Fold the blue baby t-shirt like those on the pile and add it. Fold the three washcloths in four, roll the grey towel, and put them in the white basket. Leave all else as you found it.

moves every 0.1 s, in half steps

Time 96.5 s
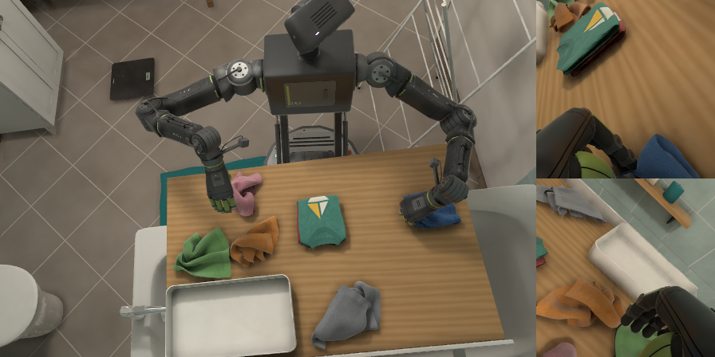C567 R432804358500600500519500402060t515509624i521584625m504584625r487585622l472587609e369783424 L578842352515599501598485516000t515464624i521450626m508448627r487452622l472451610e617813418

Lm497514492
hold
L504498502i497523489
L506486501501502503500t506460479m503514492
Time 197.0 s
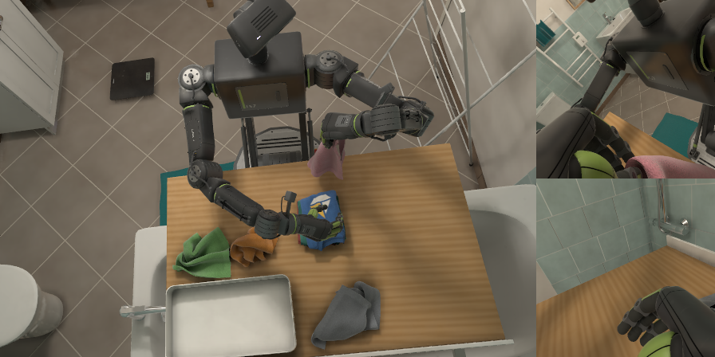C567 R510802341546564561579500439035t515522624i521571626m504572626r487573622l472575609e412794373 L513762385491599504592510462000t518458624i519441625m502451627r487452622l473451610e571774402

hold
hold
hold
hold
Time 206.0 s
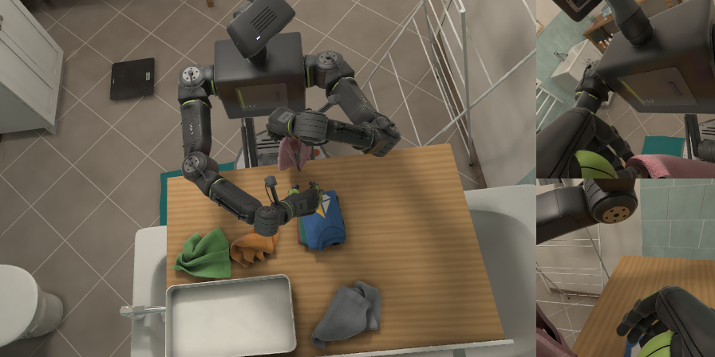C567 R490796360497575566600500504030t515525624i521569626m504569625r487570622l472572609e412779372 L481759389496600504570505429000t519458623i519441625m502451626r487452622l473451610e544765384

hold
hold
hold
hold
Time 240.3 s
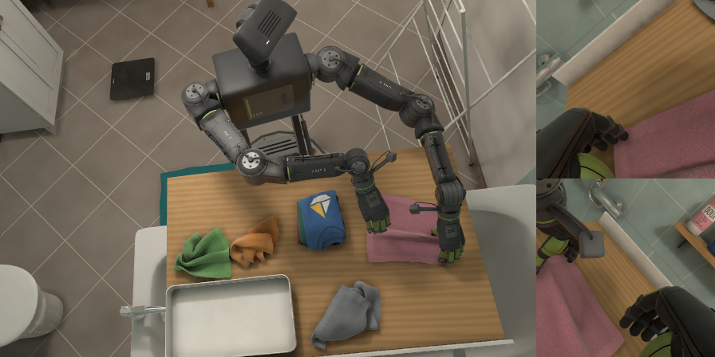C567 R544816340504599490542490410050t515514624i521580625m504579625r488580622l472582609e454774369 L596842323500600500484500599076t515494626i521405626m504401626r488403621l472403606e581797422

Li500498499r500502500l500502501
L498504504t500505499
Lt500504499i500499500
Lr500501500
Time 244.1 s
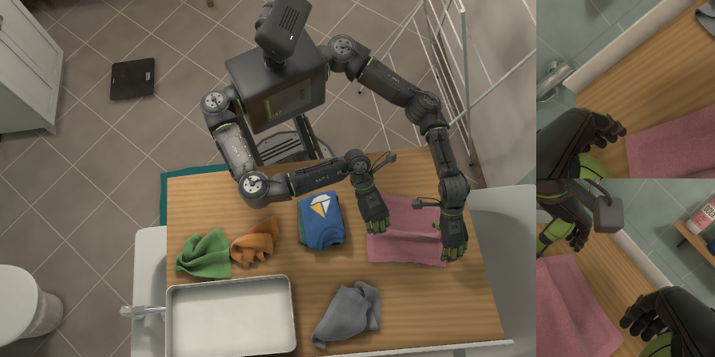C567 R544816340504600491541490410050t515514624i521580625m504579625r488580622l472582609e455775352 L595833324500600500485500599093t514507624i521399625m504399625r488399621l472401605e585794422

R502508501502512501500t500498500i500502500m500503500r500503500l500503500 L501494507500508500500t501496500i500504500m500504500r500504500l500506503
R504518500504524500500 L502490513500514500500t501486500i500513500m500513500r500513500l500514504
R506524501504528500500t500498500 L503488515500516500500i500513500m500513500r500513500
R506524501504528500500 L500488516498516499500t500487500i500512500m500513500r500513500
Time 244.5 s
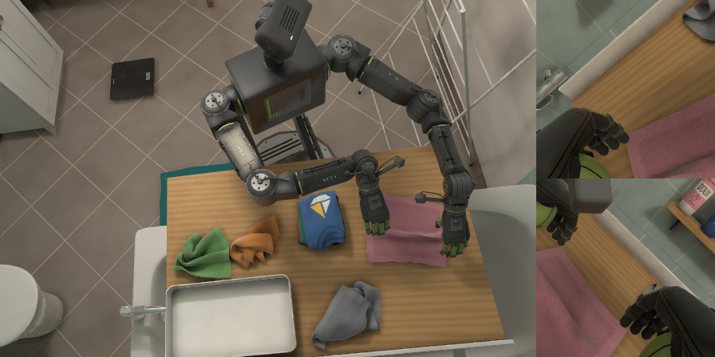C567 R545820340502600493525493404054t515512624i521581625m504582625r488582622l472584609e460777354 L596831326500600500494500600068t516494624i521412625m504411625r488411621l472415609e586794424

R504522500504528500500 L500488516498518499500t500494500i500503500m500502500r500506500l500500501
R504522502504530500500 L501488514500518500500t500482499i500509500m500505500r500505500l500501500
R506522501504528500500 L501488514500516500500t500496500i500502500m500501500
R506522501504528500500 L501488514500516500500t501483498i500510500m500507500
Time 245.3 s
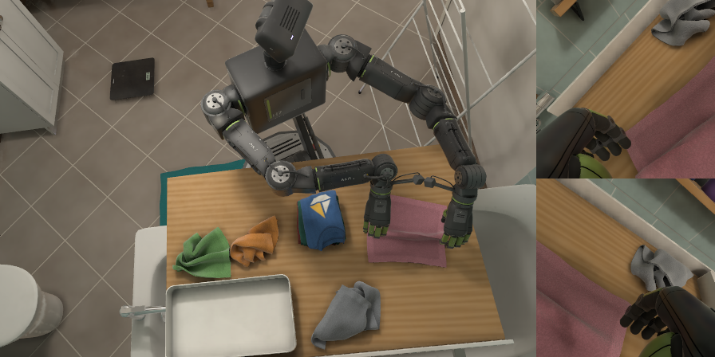C567 R548830340500600500488500401055t515512624i521582625m504582625r488582622l472584609e473783362 L598828331500600500517500599054t515488624i521418625m504418625r488418621l472416609e589794427

hold
hold
hold
hold
L499498502
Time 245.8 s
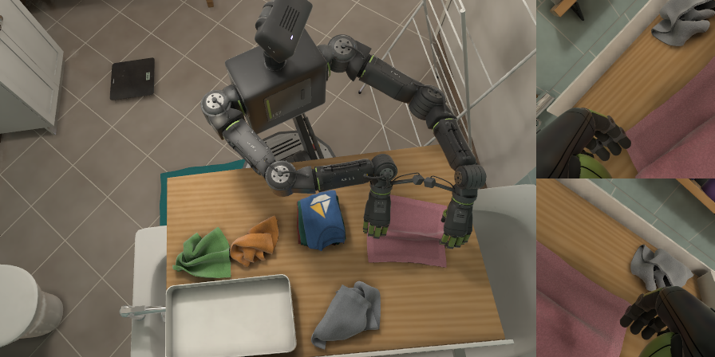C567 R548829340500600500488500401055t515512624i521582625m504582625r488582622l472584609e473783362 L598828331500600500517500599055t515488624i521418625m504418625r488418621l472416609e589794427

R498498499 L499500502
hold
hold
hold
R495508504500498500500t500498500i500502500m500502500r500501500l500501500 L498508499500502500500t500494500i500505500m500505500r500505500l500507500
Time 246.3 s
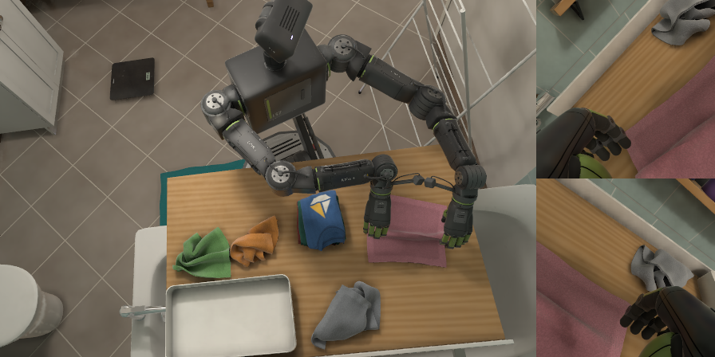C567 R549830340500600500489500401055t515512624i521582625m504582625r488582622l472584609e473783362 L598828331500600500517500599055t515488624i521418625m504418625r488418621l472416609e589794427

R493520505500496500500e493508496 L499520497500506500500
R491526504500494500500r500501500l500501500e494508494 L499524497500508500500t500494500i500505500m500505500r500505500
R492524502500494500500 L499524497500508500500t500500501i501500500m499500500r500504500
R493524505500494500500 L499524497500506500500t500491499i500505499m500502499
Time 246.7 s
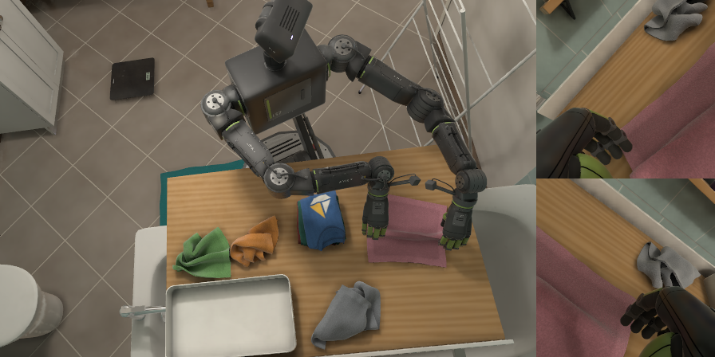C567 R547835340500600500493500400058t515510624i521583625m504584625r488583622l472586609e472785361 L599833330500600500522500598045t515483624i521423625m504423625r488423621l472423609e587796425

R493522505500494500500 L499522497500506500500t500498500i500503500m500502500
R494518503 L498518499t501487498i500508499m500504500
R496514500 L497514501t500502501i500500501m500501501
R497512501 L496510503
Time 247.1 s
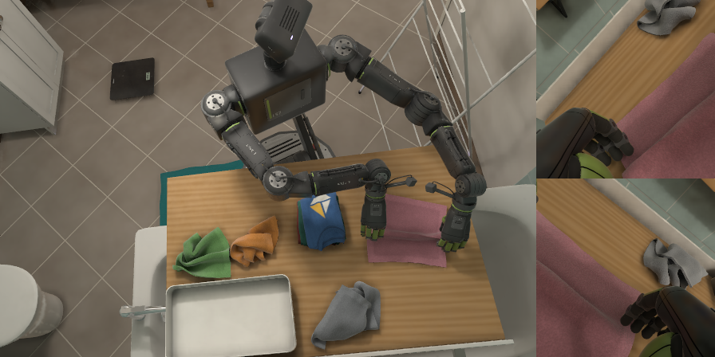C567 R547840341500600500495500400058t515510624i521583625m504584625r488583622l472586609e470787360 L599838330499600500524500597032t516474624i521429625m504426625r488425621l472423609e586798424

R499510502 L496510503
R497510501 L499510502i500499500
R497512501 L499510502
R497512501 L496510503
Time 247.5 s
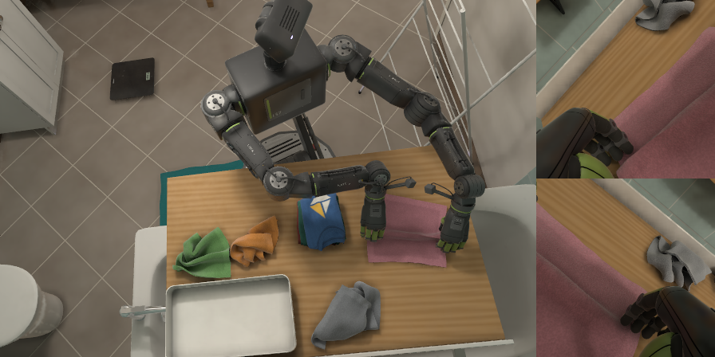C567 R547842341500600500495500400058t515510624i521583625m504584625r488583622l472586609e471789361 L599841330500600500524500597039t515480625i521426626m504425625r488425621l472423609e585799424

R497510501 L496510503
L496506503
hold
R497502501 Lt500501500
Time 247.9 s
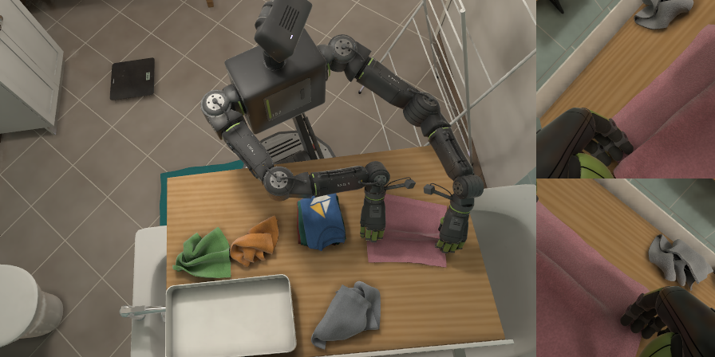C567 R547844341500600500495500400058t515510624i521583625m504583625r488583622l472586609e471790361 L599842330500600499524501597039t515480625i521426626m504425625r488425621l472423609e585800424

Li500499500
Rt500506500i500495500m500495500r500495500l500494500 Lt500494500i500505500m500505500r500505500l500506500
hold
Ri500495500r500495500l500494500 Li500506500m500505500r500505500l500506500
Rt500505500i500495500m500495500r500495500l500494500 Lt500494500i500506500m500505500r500505500l500505500
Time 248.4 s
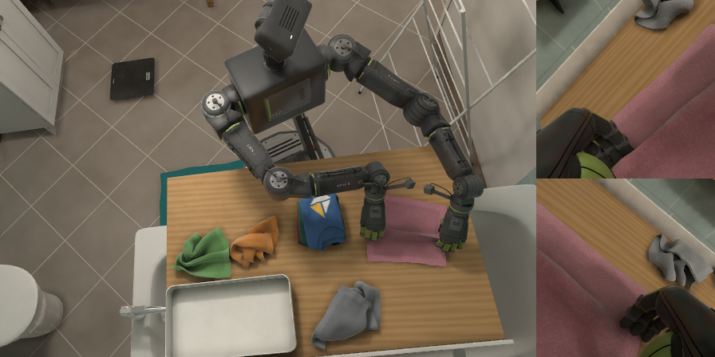C567 R547844341500600500495500400050t515514624i521579625m504579625r488578622l472579609e471790361 L599842330500600500524501597030t515476625i521431626m504430625r488430621l472429609e585800424

Ri500495500r500495500l500494500 Lt500494500i500506500m500505500l500505500
Rt500504500i500495500m500495500r500495500l500494500 Lt500494500i500506500m500505500r500505500l501505500
Rt500504500i500495500m500496500r500495500l500494500 Lt500493499i500506499m500505500r500505500l501505500
Rt500504500i500495500m500496500r500495500l500494500 Lt500493499i500507499m500505500l500505500
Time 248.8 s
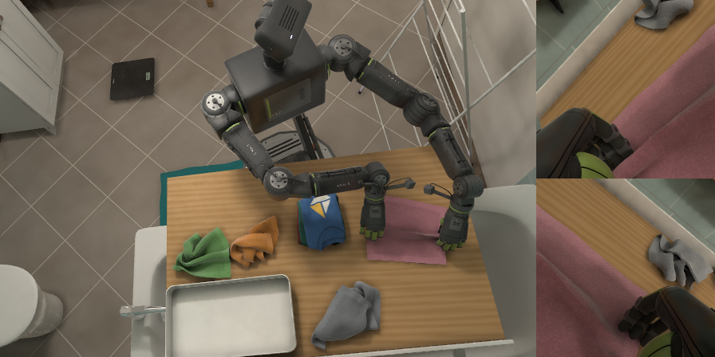C567 R547844341500600500495500400041t515518624i521574625m504574625r488572622l472571609e471790361 L599842330500600500524501597017t515470625i521438625m504437625r488437621l473436609e585799424

Rt500505500i500495500m500496500r500495500l500495500 Lt500494500i500506500m500505500r500505500l500504500
Rt500505500i500495500m500496500r500495500l500495500 Lt500495500m500505500r500505500l500504500
Rt500505500i500495500m500496500r500495500l500495500 Lt501495500i500505500m500505500l500504500
Rt500505500i500495500m500496500r500495500l501495500 Lt501493499i500506499m500505500r500505500l500504500
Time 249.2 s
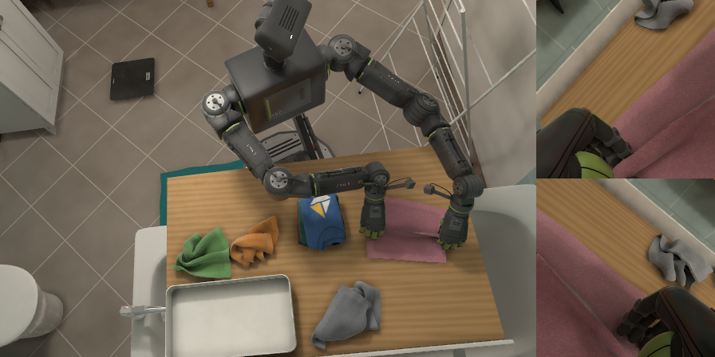C567 R547844341500600500495500400032t515522625i521568625m504569625r488565622l472565609e471790361 L599842330500600499524501597008t514466625i521443626m504443625r488442621l472441609e585799424

Rt500505500i500495500m500496501r500495500l501495500 Lt501493499i500507499m500505500r500505500l500504500
Rt500506500i500495500m500496501r500495500l500495500 Lt500497499i500507499m500505500r500505500l500504500
Rt500506500i500494500m500495500r500495500l500495500 Li500504500m500505500r500505500l500504500
Rt500506500i500494500m500494500r500494500l500495500 Li500501499m500506499r500505500l500505500
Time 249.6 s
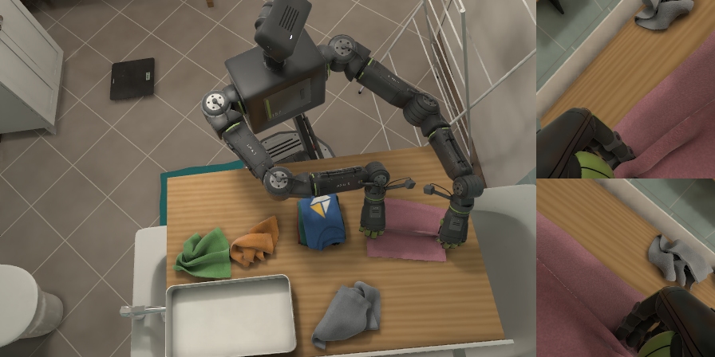C567 R547844341500600500495500400021t515527625i521563626m504564625r488559622l472558609e471790361 L599842330500600499524501597005t514467625i521446626m504447626r488448622l472446609e585799424

Rt500506500i500494500m500494500r500494500l500495500 Lm500506499r500505500l500505500
Rt500506500i500494500m500495500r500494500l500495500 Lt501489497i499507498m500502499r500504500
Rt500507500i500493500m500494500r500494500l500495500 Lt503475491i499515495m501505497
Rt500507500i500493500m500495500r500494500l500495500 Lt505462482i498522490m501509494
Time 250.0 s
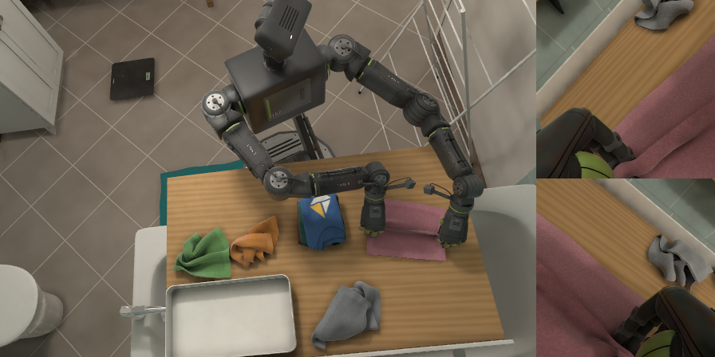C567 R547844341500600500495500400010t515532625i521557626m504557626r487552622l472552609e471790361 L599842330500600499524501597002t514465625i522447626m504449626r488453622l472450609e585799424

Rt500508499i500492499m500495500r500494500 Lt506459479i498523489m501511494
Rt500505499i500491498m500494500
Ri499495498m500494499
Rm500493499 Lt506460479i498524489
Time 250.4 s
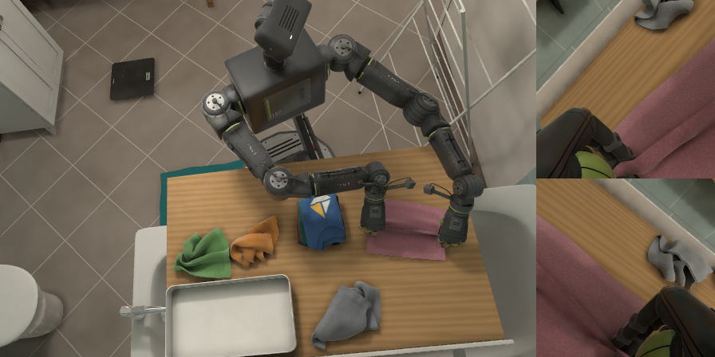C567 R547843340500600500495500400007t515531626i522552626m504553626r487547622l472549609e471790361 L599842330499600499524501597001t514464625i521447626m505449626r488453622l472451609e585800424

Rt501514497i499493498m501496498 Lm500512494
Rt503529490i499486495m501493496
Rt505542481i498478490m501489494 Li498524488
Rt505545477i496475488m501487493
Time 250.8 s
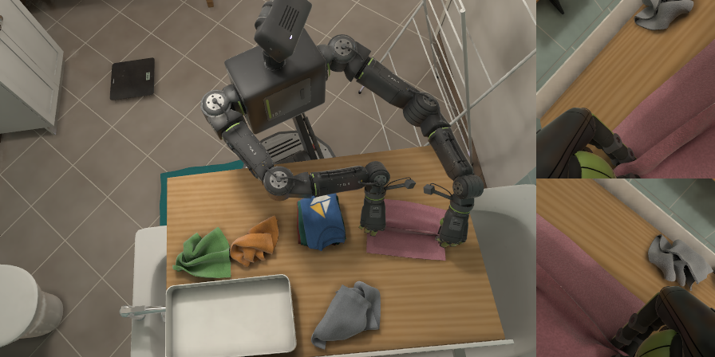C567 R547844341500600500495500400004t515533626i522551626m503552626r487547622l472549609e471790361 L599842330499600499524501597001t515464625i521448626m508449626r488453622l472451609e585799424

hold
hold
hold
Rt505544477
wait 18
R496492503 L499494502
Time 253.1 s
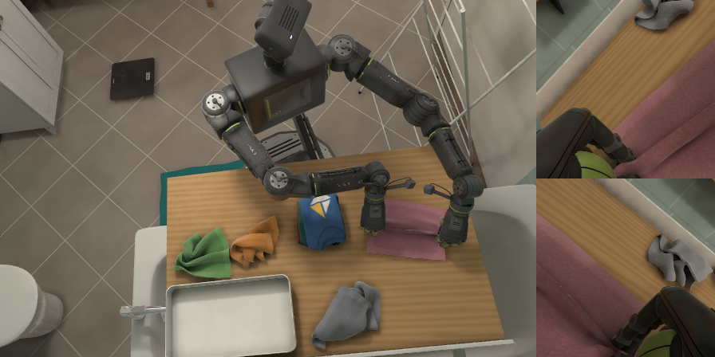C567 R547844341500600500495500400003t515534626i522551626m505553626r487547622l472549609e471790361 L599842330499600499524501597001t515464625i521448626m508449626r488453622l472451609e585799424

R496478503 L499482502
R497470501 L499474502
R497466501 L498468504
R496464503 L498468504
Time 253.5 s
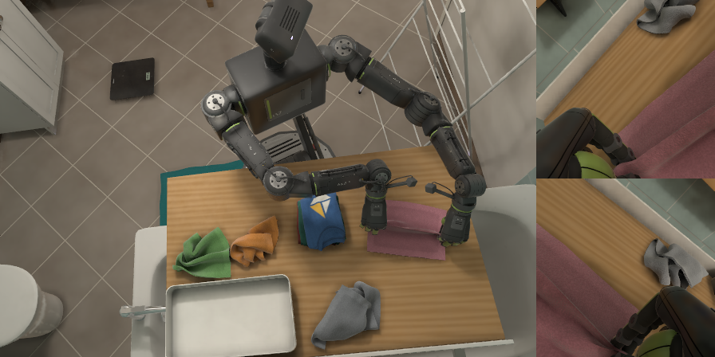C567 R547838341500600500495500400003t515534626i522551626m505553626r487547622l472549609e471787361 L599838330500600500524500597001t515464625i521448626m508449626r488453622l472451609e586798424

R496468503 L496470503
R496482500 L497482501
R496494500 L497492501
R497498501
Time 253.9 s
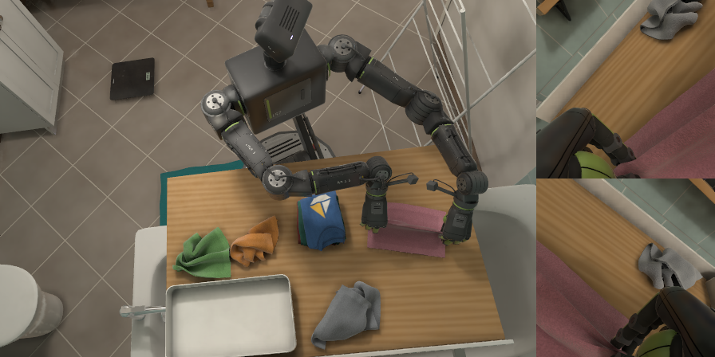C567 R547834341500600500495500400003t515534626i522551626m505553626r487547622l472549609e471785360 L599834330499600500524500597001t515464625i521448626m508449626r488453622l472451609e586796424

hold
hold
R494482503498498499500 L495482504498500499500
R492468502496494498500e497478494 L493466508
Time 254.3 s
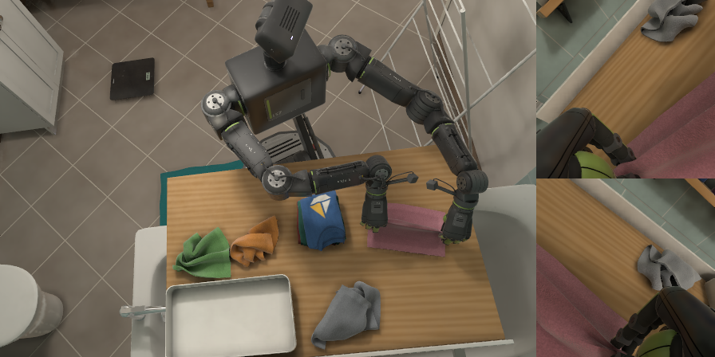C567 R547832341500600499496499400003t516534626i522551626m505553626r487547622l472549609e470785360 L599832330500600499524501597001t515464625i521448626m508449626r488453622l472451609e586796424

R490464501496494500500 L493460510497500501500
R490464501497494501500 L493460510496500500500
R491464504497494501500 L493462510497500501500
R492464502496496500500 L493460508497500501500e508482507
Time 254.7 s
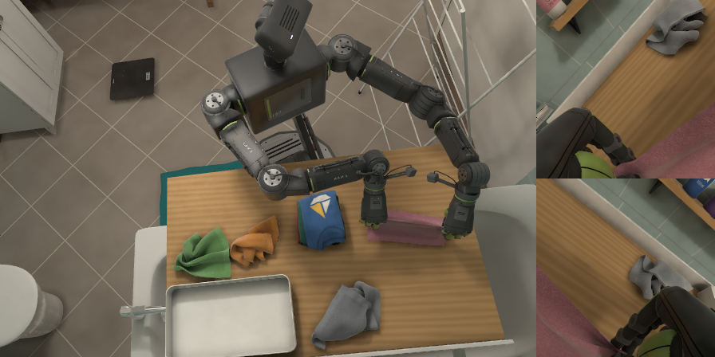C567 R545825341500600496501496400003t516534626i522551626m505553626r487547622l472549609e468780358 L597824332499600497524503597001t515464625i521448626m508449626r488453622l472451609e589793427

R491466504498496499500e493474496 L493462510497500501500
R491466504498494499500e488460496 L493464512497500501500
R490468506496492500500 L491468516496498503500
R489472508496490500500 L491470520497496501500
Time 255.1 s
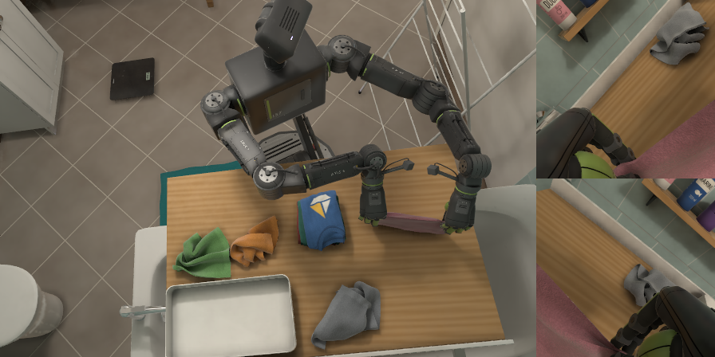C567 R544818342500600494506494400003t516534625i522551626m505553626r487547622l472549609e466773357 L596817335498600494523506597001t515464625i521448626m508449626r488453622l472451609e591791430

R489472508497490501500 L490470522496496500500
R488476509497490501500 L490474522496494500500
R488476509496490498500 L490476522497494501500
R488476509496490498500 L492476523497496501500
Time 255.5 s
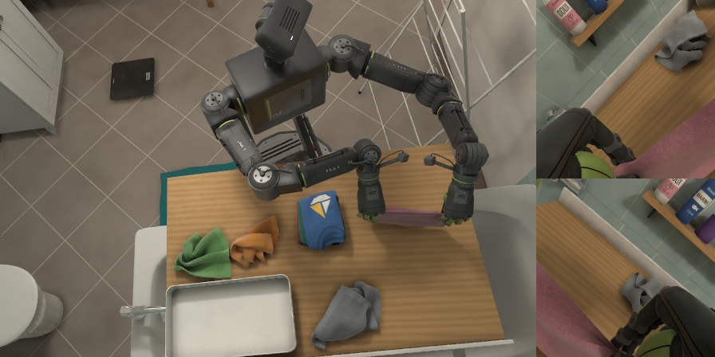C567 R542813343502600491513491401003t516534625i522552626m505553626r487547622l472549609e463771356 L595811339499600492519509598001t515464625i521448626m508449626r488453622l472451609e594791436

R488476509497490501500 L491476525497496501500
R491476509497492501500 L492476523497496501500
R493484505 L494484515
R496494503500498500500 L497494505500498500500
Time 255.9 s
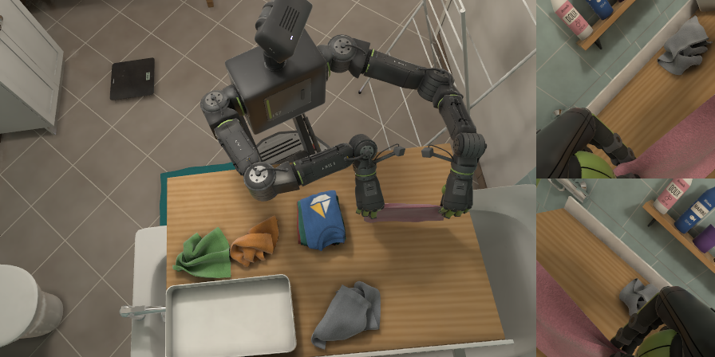C567 R541809345502599490518490402003t516534625i522552626m505553626r487547622l472549609e460768355 L594808343499599490517510598001t515464625i521448626m508449626r488453622l472451609e596790440

R497498501 L497498501
hold
hold
hold
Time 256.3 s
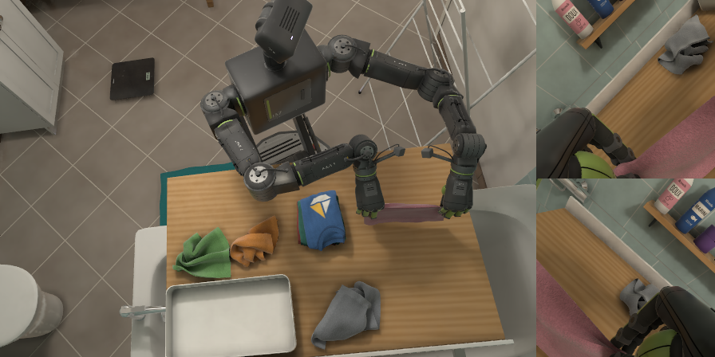C567 R541809345501600490518490402003t516534625i522552626m505553626r487547622l472549609e460768355 L594808343499600490516510598001t515464625i521448626m508449626r488453622l472451609e596790440

hold
hold
hold
hold
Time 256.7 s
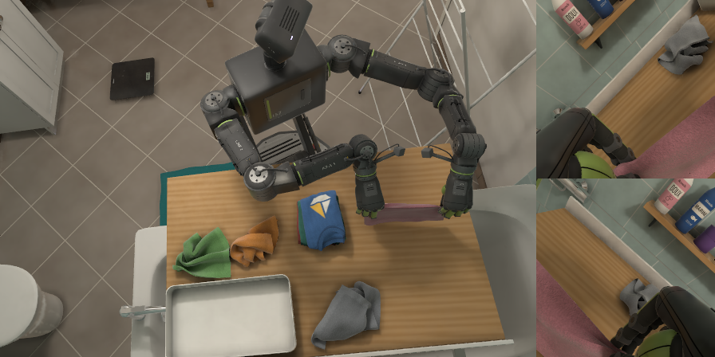C567 R541809345501600490518490402003t516534625i522552626m505553626r487547622l472549609e460768355 L594808343499599490516510598001t515464625i521448626m508449626r488453622l472451609e596790440

hold
hold
hold
hold
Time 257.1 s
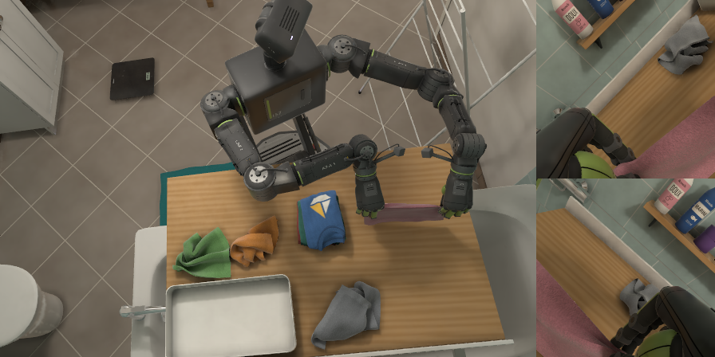C567 R541809345501600490518490402003t516534625i522552626m505553626r487547622l472549609e460768355 L594808343499599490516510598001t515464625i521448626m508449626r488453622l472451609e596790440

hold
hold
hold
hold
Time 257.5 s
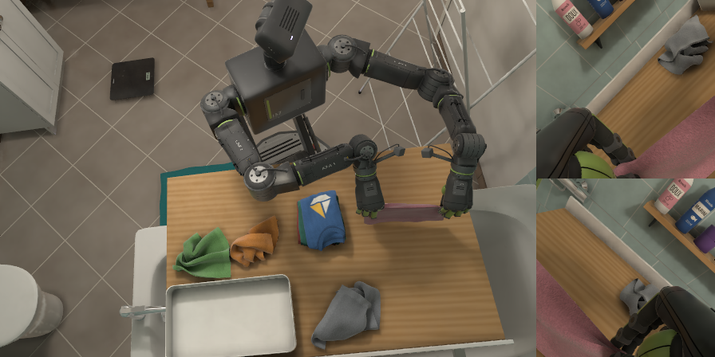C567 R541809345501600490518490402003t516534625i522552626m505553626r487547622l472549609e460768355 L594808343499599490516510598001t515464625i521448626m508449626r488453622l472451609e596790440

hold
hold
hold
R497502489496498498500 L499500493497500501500
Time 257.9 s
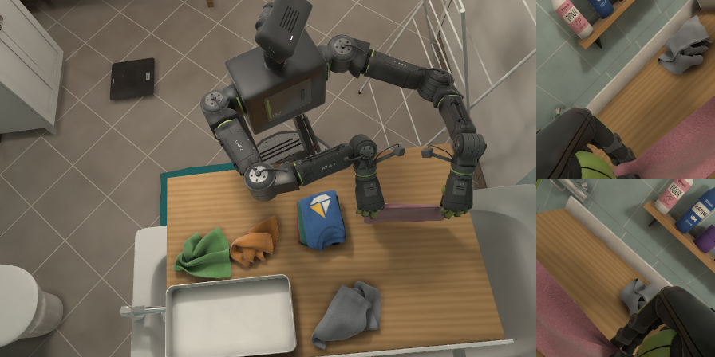C567 R541809345501600490518490402003t516534625i522552626m505553626r487547622l472549609e460768355 L594808343499599490516510598001t515464625i521448626m508449626r488453622l472451609e596790440

R497504476492498498500 L500502484493498501500
R497504471492498498500 L499504481492498502500
R499504472492498498500 L498504483492498502500
R498504474492498498500e495498497 L498504483491496500500
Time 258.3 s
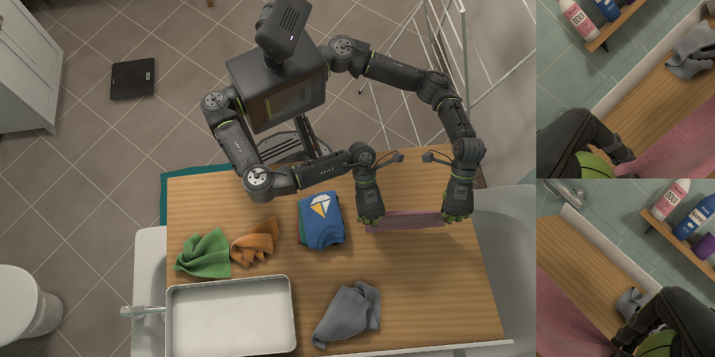C567 R541811338503599484520484403003t516534625i522552626m505553626r487547622l472549609e459770354 L594810338497599484515516598001t515464625i521448626m508449626r488453622l472451609e596792439

R498504474492496498500 L498504483491496500500
R498504474492496498500 L498504483493498501500
R497508476492498498500 L500506484493498501500
R498506478492498498500 L499506488490498501500
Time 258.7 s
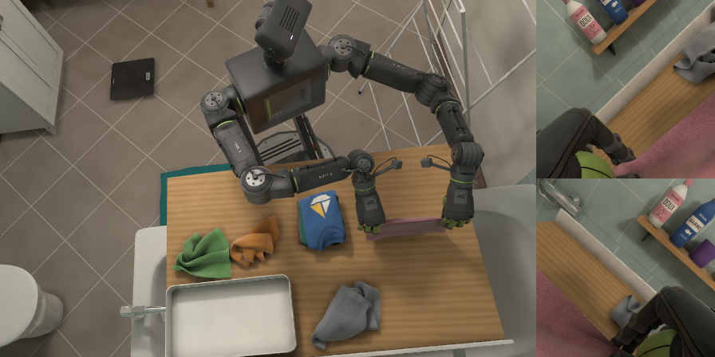C567 R542813332505598478521478405003t517535625i522552626m505553627r487547622l472549609e457770353 L594811334497598478512522597001t515464625i521448626m508449626r488453622l472451609e595794438

R497508485492498498500 L499508493490498501500
R498510492492498498500 L498510499491498500500
R496514498492498498500 L496512503491498500500
R496516503490500497500 L496514507492500502500
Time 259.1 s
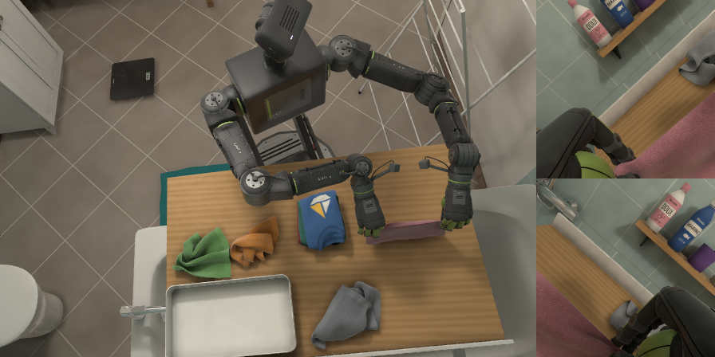C567 R542816330506596473522472407003t517535625i522552626m505553627r487547622l472549609e456772352 L594814333497596472511529595001t515464625i521447626m508448626r488453622l472451609e595797441

R496516507490500497500 L496516512492500502500
R496514512492500498500 L499516515491500500500
R497514514492500498500 L498514517491500500500e507510529
R496514516494500499500 L497512519493500501500e507506529
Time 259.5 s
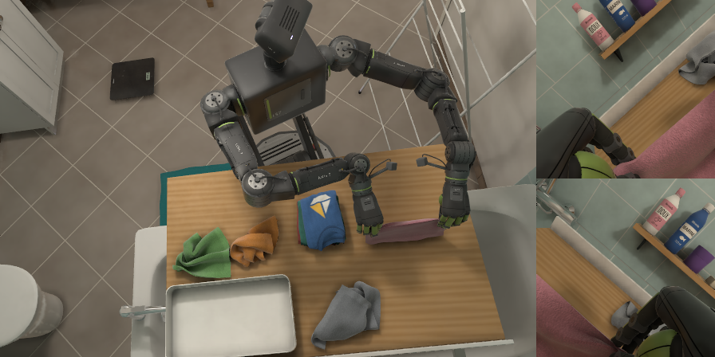C567 R542819332508594467522466408003t517535625i522553626m505553627r487547622l472549609e457774352 L594818336496594466511534593001t515464625i521447626m508448626r488453622l472451609e597800447

R495512518494500499500 L496510520495500502500
R496510520 L495510522495500502500
R495508522496500498500 L497508523
R494506524496500500500 L496506525496500500500
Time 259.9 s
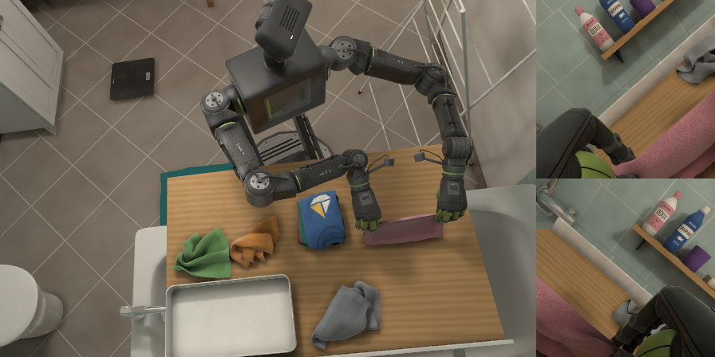C567 R541822336509593463521462410003t517535625i522553626m505553627r487547622l472549609e458776353 L594821341496593463511538592001t515464625i521447626m508448626r488453622l472451609e598802453

R496508525496500500500e509500505 L496506525495500502500
R496508525495500497500e509498505 L496508525495500502500
R496510525495500497500 L496508525
R496510525496500500500 L496510525496500500500
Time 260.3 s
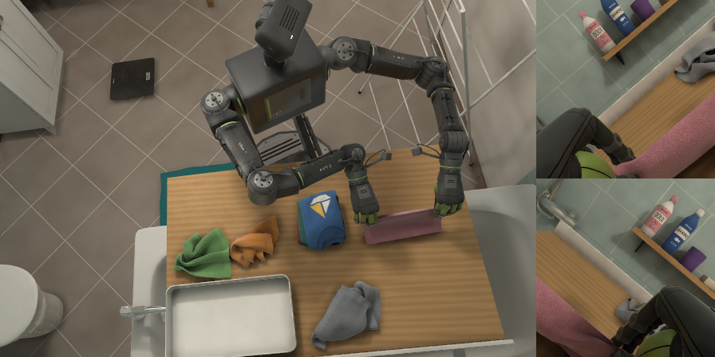C567 R541824341510591460521459411003t517535625i522553626m505553627r487547622l472549609e460776354 L594823345495591460510541591001t515464625i521447626m508448626r488453622l472451609e599802460

R495514527497500501500 L494512524
R495514527496500498500 L495512527496500500500
R496514525496500500500e510526503 L495512527
R495514527496500500500e509538505 L496514528497500501500e500500516
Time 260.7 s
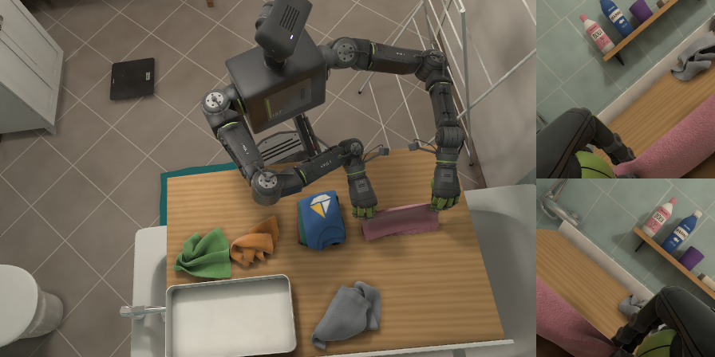C567 R540828347510590457521456413003t517535625i522553626m505553627r487547622l472549609e462779355 L593826351495590457510544589001t515464625i521447626m508448626r488453622l472451609e599802467

R495516527e508544507 L497514526495500502500e502496530
R496516525496500498500e508544507 L495516527e501496532
R496516525496500498500e507544508 L495516527496500500500
R494516524496500500500e508546511 L496516525
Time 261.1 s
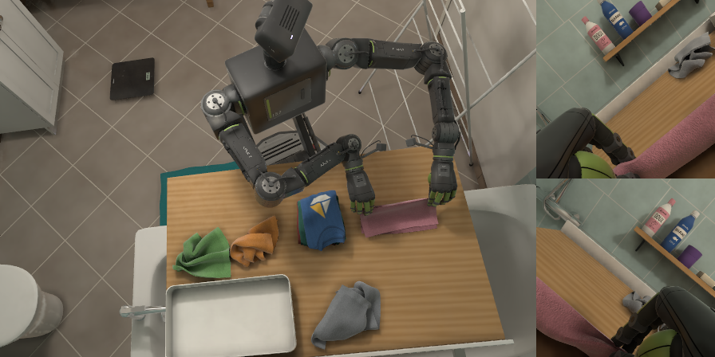C567 R540832352511589455521454414003t517535625i522553626m505553627r487547622l472549609e464789356 L593830357495588454510547588001t515464625i521447626m509448626r488453622l472451609e599802474

R494518524e507548513 L494516524
R495518522e505544512 L495516522
R495518522e506544514 L495516522499502502500
R497516523498500499500e504540514 L497516523497500501500
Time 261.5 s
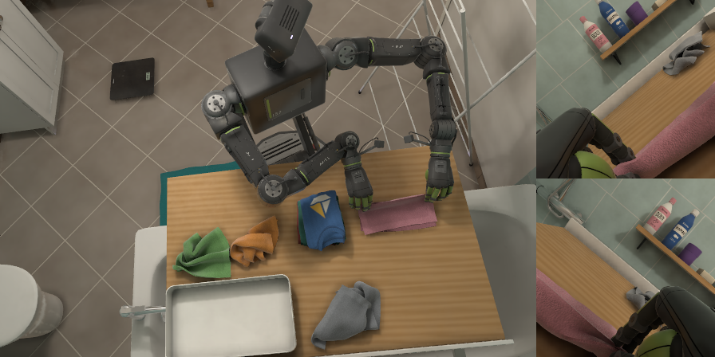C567 R539836357511588454521453414003t517536625i522553626m505553627r487547622l472549609e464799359 L592834362494588453510547588001t515463625i521447626m509448626r488453622l472451609e599800479

R497516523e505540516 L497516523
R495518522e502544517 L495518522
R494516520e501542519 L494514520
R496510512498500499500 L495508513
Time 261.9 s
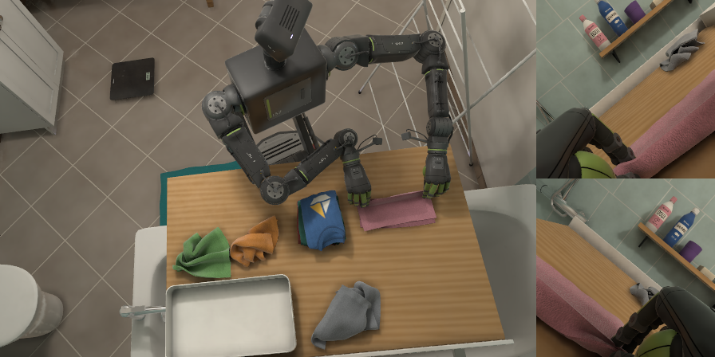C567 R539840362511588454521453414003t517536625i522553626m505553627r487547622l472549609e465808362 L592838366495588453510548587001t515463625i521447626m509448626r488453622l472451609e599799484

L497500505
hold
R497498501
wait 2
L496496500
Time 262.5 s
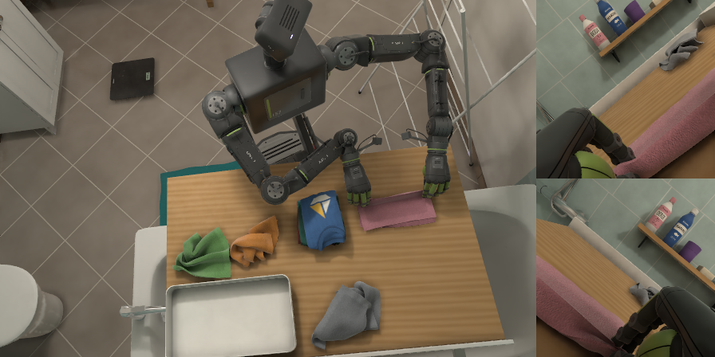C567 R539840362511588453520452415003t517536625i522553626m505553627r487547622l472549609e465809362 L592839366495588453510548587001t515463625i521447626m509448626r488453622l472451609e599798484

hold
hold
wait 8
Rt503537482i497478490m499490494r500503500l499502501 Lt504465483i498521491m496510494r499497500l500498501
Rt500514493i499500499m499506498r499515502l497512502 Lt502486494i499503497m496498498r499489501l498489502
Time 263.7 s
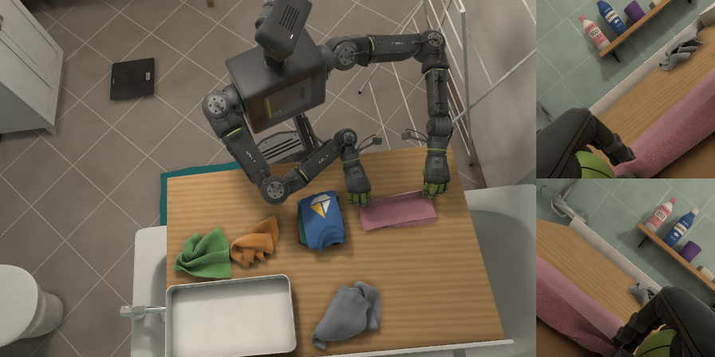C567 R539840362511588453520452415003t516536625i521554627m504554627r487548622l471551610e465809362 L592838366495588453510548587001t514463625i521447627m505448626r487451622l472449610e599798484

Rt499486500i499520500m499523499r499533502l499529501 Lt500512500i500482501m498481500r499478502l499478501
Rt499474500i500526499m501527499r499530499l501531499 Lt501521500i500482499m500477500r500478500l501475499
Rt499471500i499525497m501523499r501520498 Lt501524500i500478498m500481499r501485499
Rt500484499i500514498m500510499r501508498l502510498 Lt500513500i500488498m499490499r501491499l501491499
